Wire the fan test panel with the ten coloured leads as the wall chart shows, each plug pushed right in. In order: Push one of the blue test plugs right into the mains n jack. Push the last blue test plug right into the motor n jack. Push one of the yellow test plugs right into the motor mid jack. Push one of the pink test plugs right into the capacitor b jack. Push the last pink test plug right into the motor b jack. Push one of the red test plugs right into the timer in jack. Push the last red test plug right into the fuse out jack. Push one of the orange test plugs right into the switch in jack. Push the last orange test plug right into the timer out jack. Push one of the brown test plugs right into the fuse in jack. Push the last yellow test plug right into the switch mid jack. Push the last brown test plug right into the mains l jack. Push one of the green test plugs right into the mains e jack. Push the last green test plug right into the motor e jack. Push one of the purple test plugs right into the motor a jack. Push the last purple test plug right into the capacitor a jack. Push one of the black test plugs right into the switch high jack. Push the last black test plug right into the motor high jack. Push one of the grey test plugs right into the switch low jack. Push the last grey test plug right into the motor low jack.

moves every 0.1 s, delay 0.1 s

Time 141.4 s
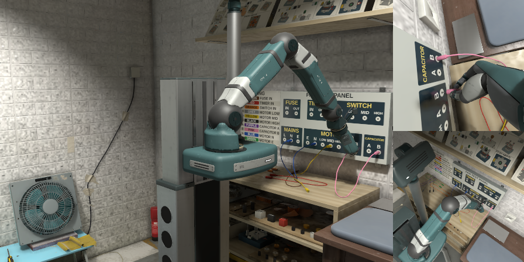C507 R668569624545545577521579442001t515534625i516557626m506544565e578465570

R502500501
R502500501
hold
hold
hold
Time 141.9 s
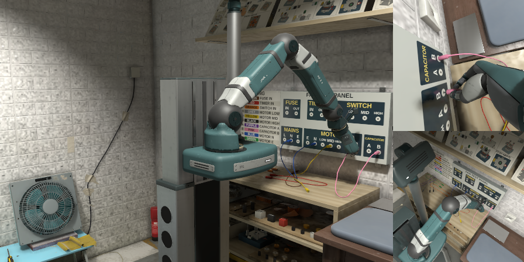C507 R668569624545545577521579442001t515535625i516557626m506544565e578465570

R501499501
hold
R502500501
R502500501t501509498i501491497m500500501
Rt502510497i502490496m500501500
R501500501t502511497i502489496m500501499
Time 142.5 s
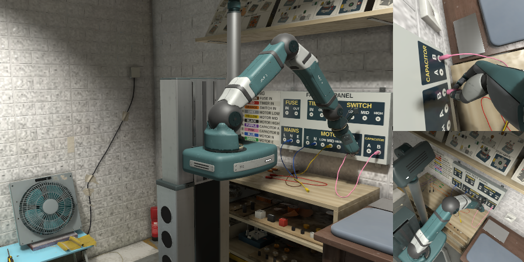C507 R669569624545545577521579442001t514535625i516557626m506544565e578466570

Rt502512496i502488496
Rt502513496i502487496m500500498
Rt503514496i502486495
hold
R501500501t503515495i503485494
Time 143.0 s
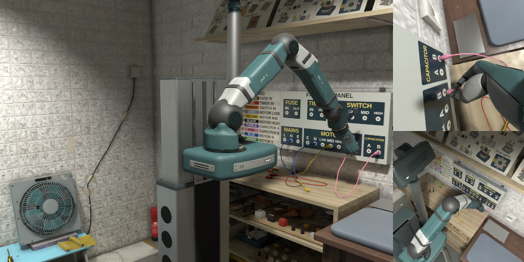C507 R669569624545545577521579442000t514535625i516556626m506545563e578466570

Rt503516495i503484494
R502500502
hold
R502500502
hold
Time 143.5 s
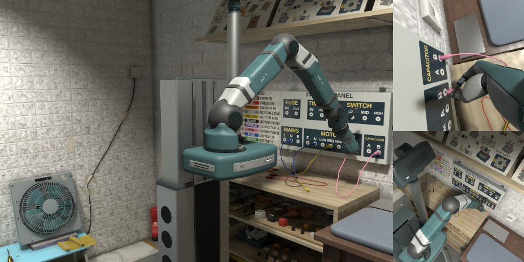C507 R669569625545544577521579442000t514536625i517556626m506545563e578466570

R501500501
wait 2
R501500501t504516495
R502500502
hold
R502500502
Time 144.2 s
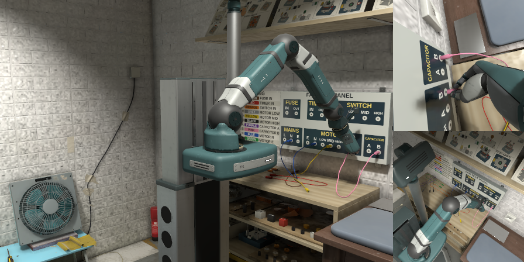C507 R670569625545545577521579442000t514536625i517556626m506545563e579466571

hold
hold
R500500500
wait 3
R500500500
hold
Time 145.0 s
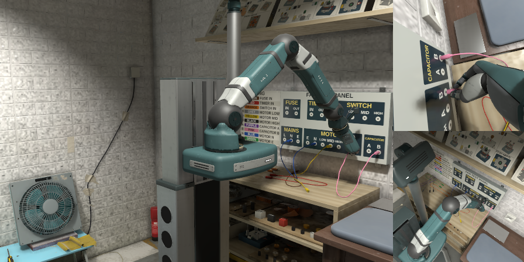C507 R670569625545544577521579442000t515536625i517556626m506545563e579466570

Rt505516494
hold
Ri502485494
Rt502508498i501493498
Rt499500500i500501500
Rt500498500i500502500
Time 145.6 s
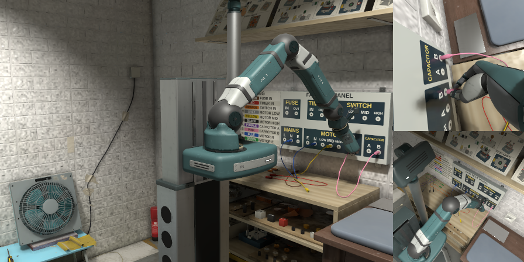C507 R670569625545544577521579442000t515535625i517556626m506545563e579466570

Rt500496500i500504500
Rt500494499i499506499m500499503
Rm500498504
Rt500499500i499503500m500499508
hold
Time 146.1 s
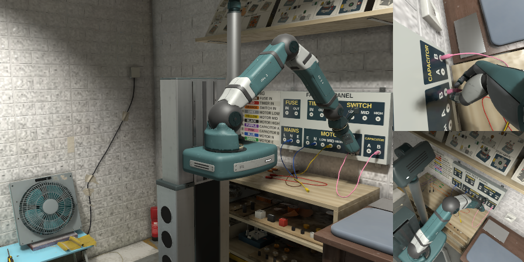C507 R670569625545544577521579442008t515529624i516562625m506544565e579466570

R499500499500498498500i499499500
R498501499500496494500m500500502
R497502498500494491500t500501500m500500502
R495502496499493489500m500500502
R494502496499493489500m500500502
